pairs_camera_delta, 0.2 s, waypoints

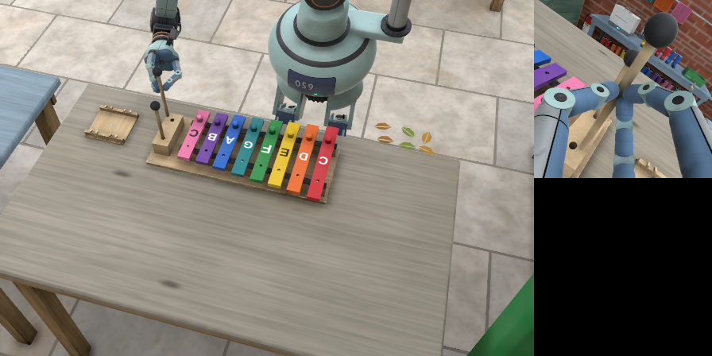R -285 -243 1515, 5 84 -54, -100 5 -2, 4, tips 0 -13 145, 6 5 144, -6 5 144. Base. Camera 1235, 0 -60 -80

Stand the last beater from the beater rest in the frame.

position x=+11 y=+2 z=+1 rotation rx=-4.0 ry=-1.0 rz=-0.5 grip=-4 thumb thumb_x=+0 thumb_y=+7 thumb_z=-3 index index_x=-5 index_y=-4 index_z=-3 middle middle_x=+5 middle_y=-4 middle_z=-3 | base forward=+0 left=+0 turn_left=+0.0
